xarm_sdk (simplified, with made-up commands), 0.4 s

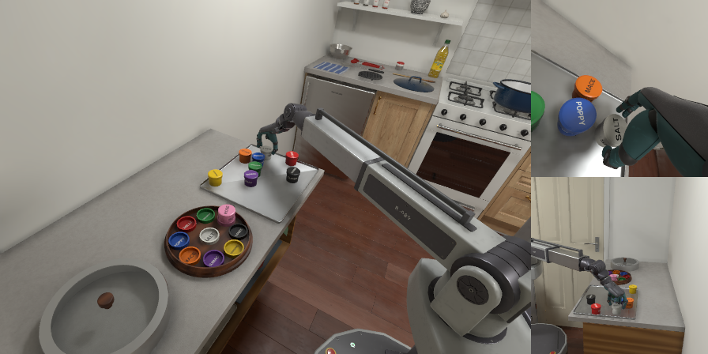R 591 -659 912, 0 0 -100, 82 -58 0, 64, tips 15 8 122, 23 87 123, 6 87 123, -8 31 78, -18 32 70. Camera 508 419 1565, 5 -80 -60, -99 -13 9
arm.set_servo_cartesian([590.7, -659.1, 912.4, -179.9, 0.2, 54.6])
arm.set_gripper_position(584)
arm.move_thumb(14.7, 8.0, 121.7)
arm.move_index(23.3, 87.0, 122.7)
arm.move_middle(6.0, 87.1, 122.7)
arm.move_ring(-8.3, 31.3, 78.4)
arm.move_little(-18.4, 32.2, 70.1)

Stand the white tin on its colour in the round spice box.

arm.set_servo_cartesian([590.7, -658.8, 910.6, -180.0, 0.3, 54.6])
arm.set_gripper_position(518)
arm.move_thumb(14.7, 12.0, 121.7)
arm.move_index(23.3, 80.0, 122.7)
arm.move_middle(6.0, 82.1, 122.7)
arm.move_ring(-8.3, 31.1, 78.2)
arm.move_little(-18.1, 32.0, 70.0)
